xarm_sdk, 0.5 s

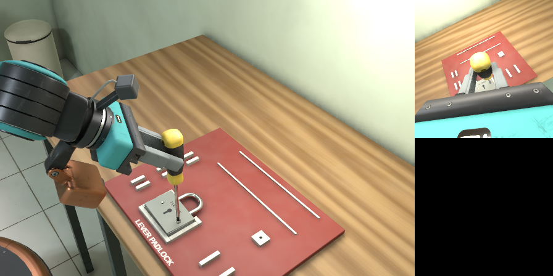R 431 -435 192, 69 -36 -63, -45 -89 2, 33. Camera 117 -820 641, 55 53 -64, 69 -72 0
arm.set_servo_cartesian([430.8, -434.9, 192.1, 178.6, -51.1, -25.7])
arm.set_gripper_position(253)

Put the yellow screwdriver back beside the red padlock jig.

arm.set_servo_cartesian([431.5, -435.9, 197.8, 178.9, -50.7, -19.8])
arm.set_gripper_position(178)
